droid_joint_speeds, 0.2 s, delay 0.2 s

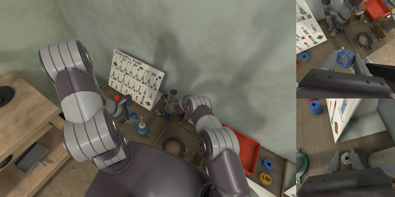R joints -29 82 14 62 101 25 40, 492 157 41, 17 56 -81, 96 -28 1, 32. L joints 48 -5 55 124 74 37 10, 273 232 269, 37 -45 -81, -76 -65 1, 51. Torso joints 821. Base. Head 24 56. Camera 6 31 925, 51 23 -83, 41 -91 0

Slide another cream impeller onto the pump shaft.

[0.00, 0.04, -0.03, -0.02, -0.05, -0.01, 0.05, 0.66, -0.31, 0.15, 0.02, -0.12, 0.38, -0.03, -0.09, 0.50, -0.008, 0.000, 0.000, 0.00, 0.00, 0.00]
